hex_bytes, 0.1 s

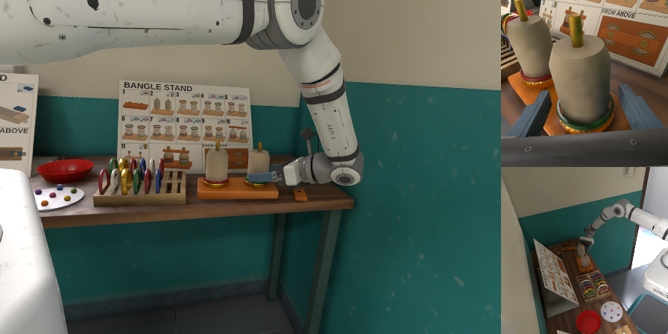R 46 244 685, -82 31 48, 50 0 86, 77. Base. Camera 302, 2 32 95, 100 -7 0

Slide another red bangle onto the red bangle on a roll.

8A57FC7328087DA7F04C9800800800
